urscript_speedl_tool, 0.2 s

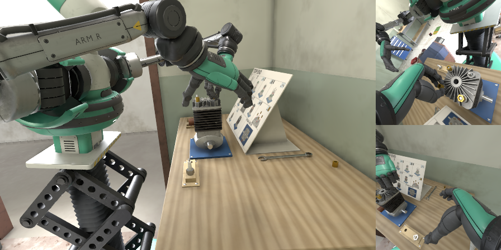R 51 97 474, -8 82 57, 99 0 14, 96, tips 15 -17 120, 21 111 121, 4 111 122, -13 112 119, -28 109 99. L 84 135 744, 1 100 0, 63 -1 78, 9, tips 17 -34 124, 24 -58 125, 6 -58 124, -10 -43 56, -22 -42 51. Base. Camera 347, -3 30 95, 100 9 0

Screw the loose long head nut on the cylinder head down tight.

speedl(in_tool([0.000, 0.000, 0.000, 0.00, 0.00, 0.00]), a=5) # right
rq_move(0) # right
set_thumb([0.000, 0.000, 0.000]) # right
set_index([0.000, 0.000, 0.000]) # right
set_middle([0.000, 0.000, 0.000]) # right
set_ring([0.000, 0.000, 0.000]) # right
set_little([0.000, 0.000, 0.000]) # right
speedl(in_tool([-0.001, 0.002, 0.003, 0.01, 0.02, -2.08]), a=5) # left
rq_move(222) # left
set_thumb([-0.003, 0.010, 0.001]) # left
set_index([-0.003, -0.015, 0.002]) # left
set_middle([-0.001, -0.007, 0.002]) # left
set_ring([0.000, 0.000, 0.000]) # left
set_little([0.000, 0.000, 0.000]) # left
set_base([0.000, 0.000, 0.00])
